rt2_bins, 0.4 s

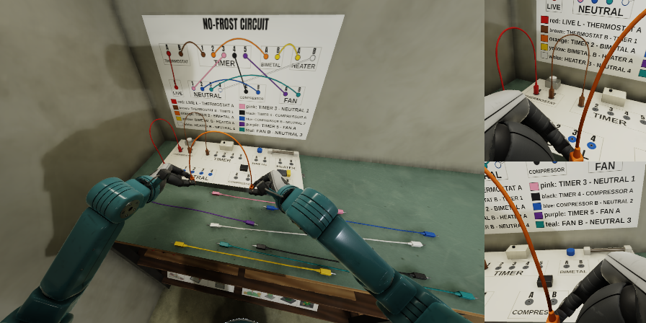R 468 3 132, 24 66 -71, 94 -34 0, 0, tips 13 36 125, 17 58 127, 7 44 64. L 482 208 132, 40 -58 -71, -82 -57 0, 0, tips 15 -36 124, 16 -59 126, 7 -45 64. Base. Camera 150 9 524, 74 7 -67, 10 -100 0

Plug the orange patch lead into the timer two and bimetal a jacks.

0 128 128 128 128 128 128 255 128 128 128 128 128 128 128 128 128 128 128 128 128 128 128 255 128 128 128 128 128 128 128 128 128 143 131 130
